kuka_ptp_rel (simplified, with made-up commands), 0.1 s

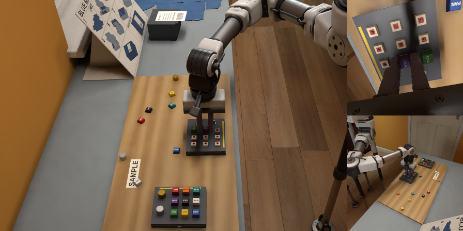R joints 67 83 -95 131 -98 91 -25, 599 -5 50, 0 0 -100, 100 -2 0, 17. Torso joints 589. Base. Camera 570 855 885, 10 -73 -67, -99 -5 -9

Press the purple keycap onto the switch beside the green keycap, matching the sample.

PTP_REL {A1 -0.05, A2 -0.11, A3 -0.25, A4 -0.14, A5 -0.15, A6 -0.08, A7 -0.06}
GRIP(26.8)
